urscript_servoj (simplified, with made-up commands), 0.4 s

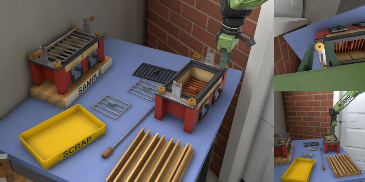R joints 17 44 84 0 51 -56, 923 -263 131, 0 0 -100, -63 78 0, 34. Torso joints 560. Base. Camera 65 416 797, 74 -29 -60, -35 -94 1
servoj([0.2957, 0.7704, 1.4746, -0.0024, 0.8978, -0.9769])
rq_move(172)
set_torso([0.560])
set_base([0.000, 0.000, 0.0000])

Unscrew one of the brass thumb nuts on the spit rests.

servoj([0.2959, 0.7714, 1.4744, -0.0013, 0.8979, -0.3212])
set_base([0.000, 0.000, -0.0002])
